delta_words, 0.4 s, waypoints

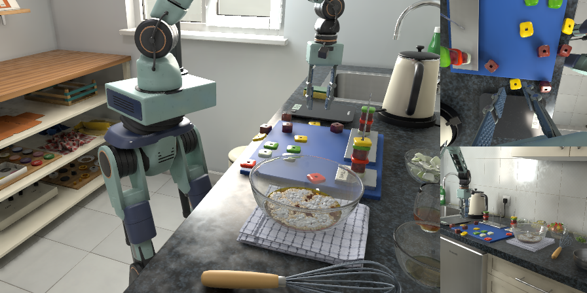R 309 359 1140, 0 100 -1, -100 0 3, 43. Base. Camera 442, 0 41 91, 100 0 0

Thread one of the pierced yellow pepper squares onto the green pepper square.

R left 6 down 12 away 10 cw 6 B500500500
